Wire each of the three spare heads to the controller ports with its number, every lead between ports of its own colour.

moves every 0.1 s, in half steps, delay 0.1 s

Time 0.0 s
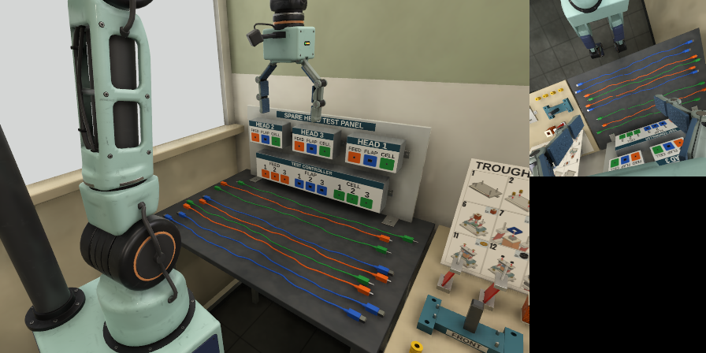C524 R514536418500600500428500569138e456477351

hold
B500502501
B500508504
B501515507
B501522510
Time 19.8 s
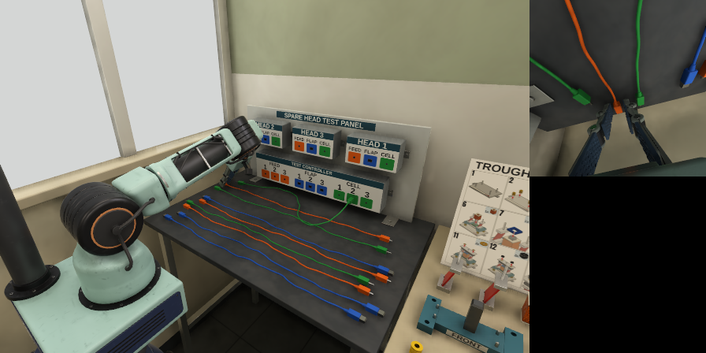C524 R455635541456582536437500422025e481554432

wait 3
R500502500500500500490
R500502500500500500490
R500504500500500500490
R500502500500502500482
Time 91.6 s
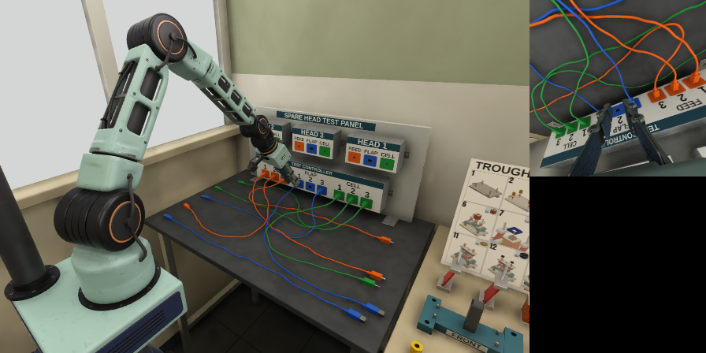C524 R522610487545582537438499578025e444495414

R520504395498536501500
R523508396497536499500
R523508396497534499500
R523508396498534501500
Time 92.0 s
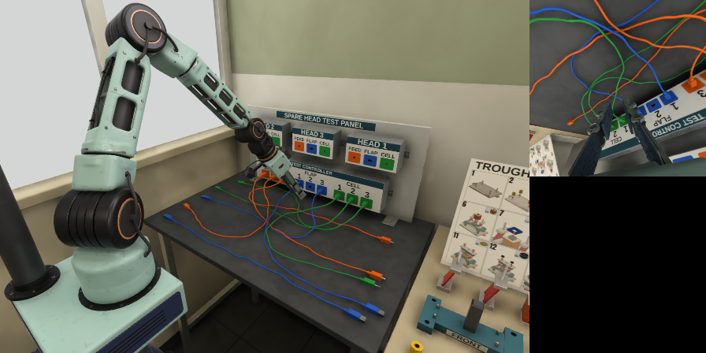C524 R526610464552582524460499592025e436492412

R523508398498534501500
R523510398498534501500
R522510399497534499500
R523508396497534499500
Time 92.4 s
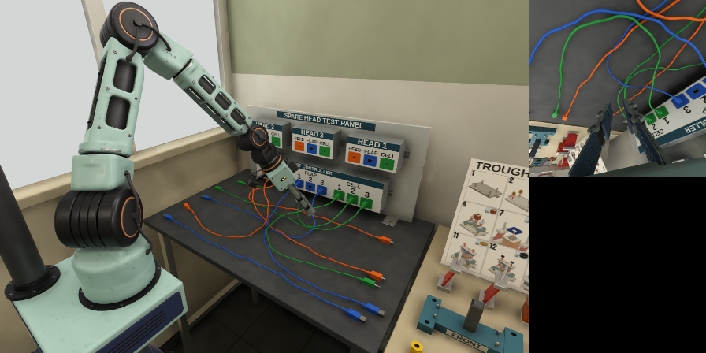C524 R531612441556582510484499599025e433492412

R522508399498534501500
R523508396498536501500
R522508399498534501500
R519508397497534499500
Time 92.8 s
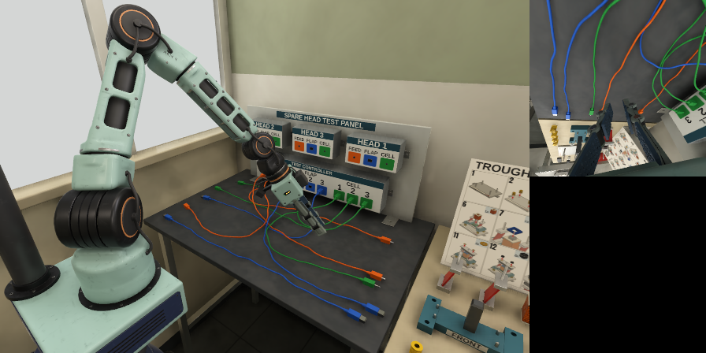C524 R536614418556582495510499599025e434494414

R522508399499534498500
R522508400500534500500
R522510399498534501500
R521512397498534501500
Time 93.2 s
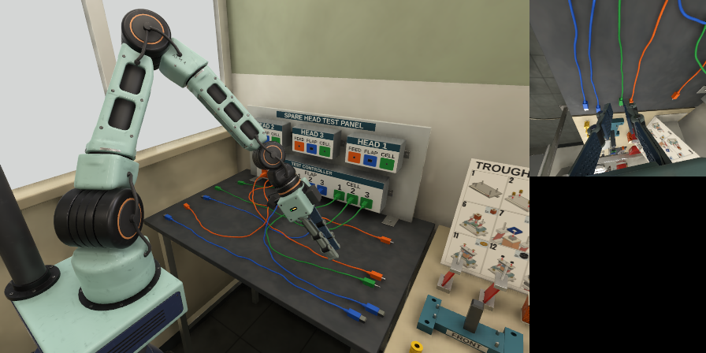C524 R540616396553582481535499594025e441496416

R519516404500532500500
R516526422500528500500
R512532444497522499500
R506532467497514499500
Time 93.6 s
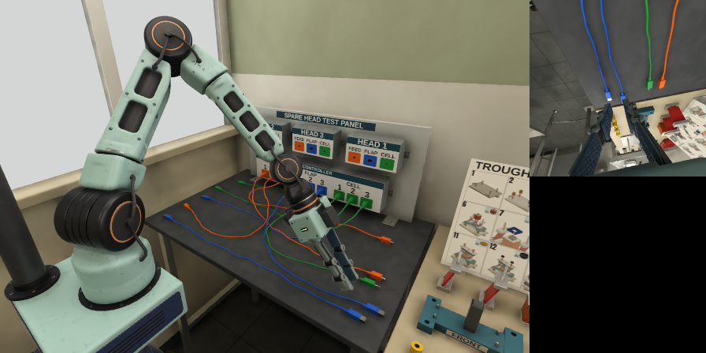C524 R544620375547583468557500582025e452500416

R501526482
R501514491500502500500
hold
hold
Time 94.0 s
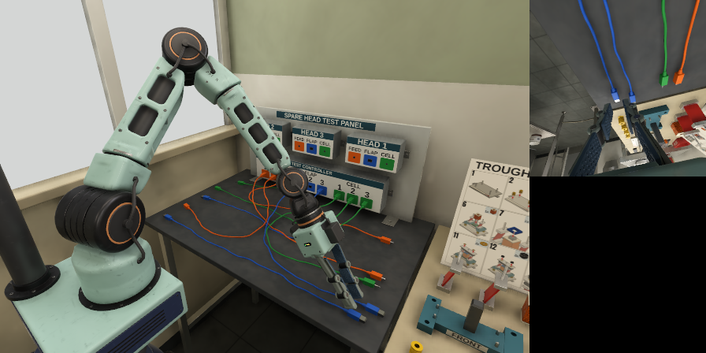C524 R545625370545582464562500578025e458504419

R499502503
R500516500
R500530500
R499534498500502500500
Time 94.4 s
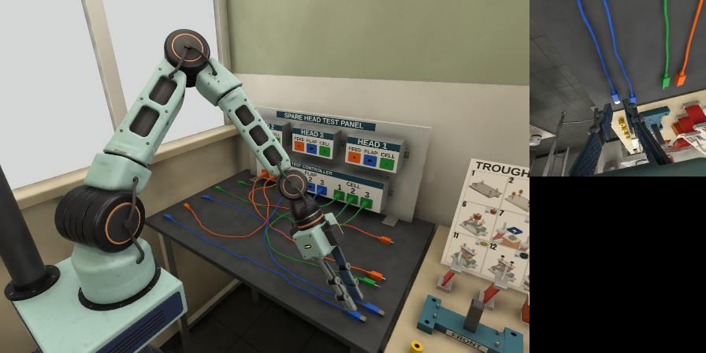C524 R545628370545582464562500578025e458505419

R498532501
R498524501
R500518500
hold
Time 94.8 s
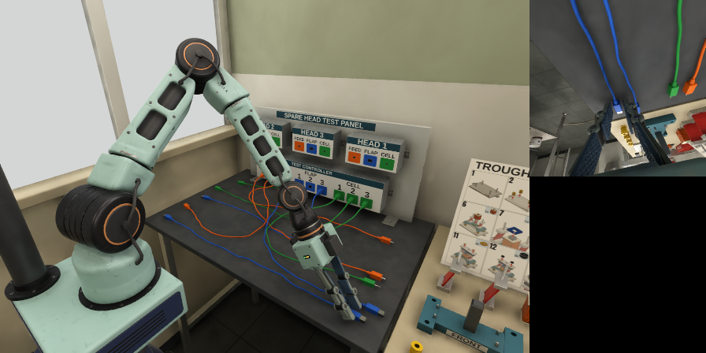C524 R545634370544582464563500578025e462509421

hold
hold
R500504500500500500475
hold
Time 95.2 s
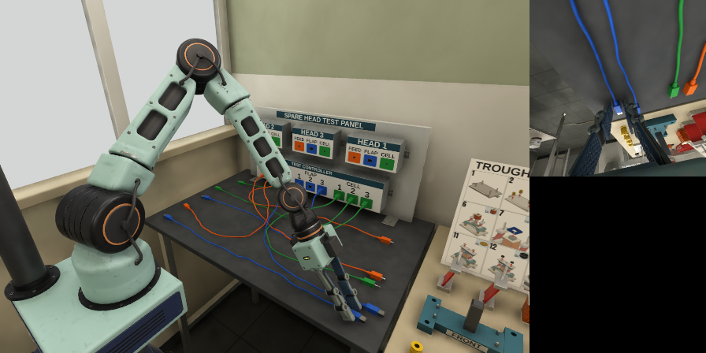C524 R545634370545582464563500578025e463509421

hold
hold
hold
hold
